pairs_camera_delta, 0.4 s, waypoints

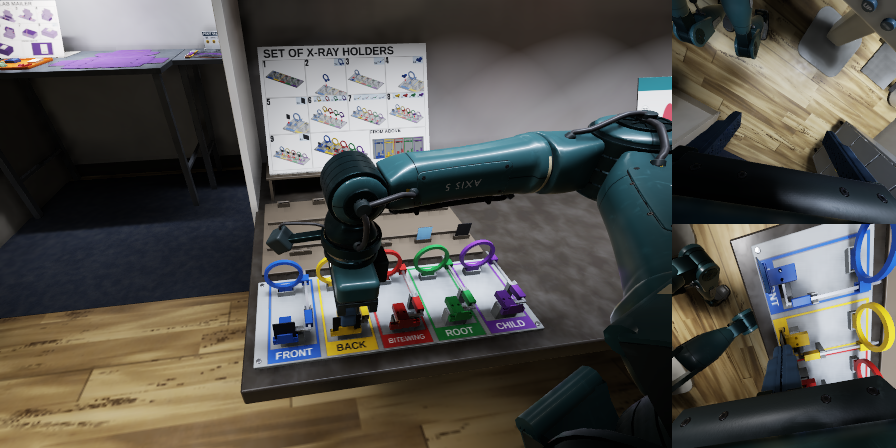R 17 130 458, -1 80 60, -14 -59 79, 0. L -455 205 95, 0 80 60, -87 29 -39, 110. Base. Head -29 37. Camera 463, 0 -80 -60

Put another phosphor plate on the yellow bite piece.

R: position x=+0 y=+2 z=+1 rotation rx=+0.0 ry=+0.0 rz=+0.1 grip=-1 | base forward=+0 left=+0 turn_left=+0.0 | head pan=+0.1 tilt=+0.0
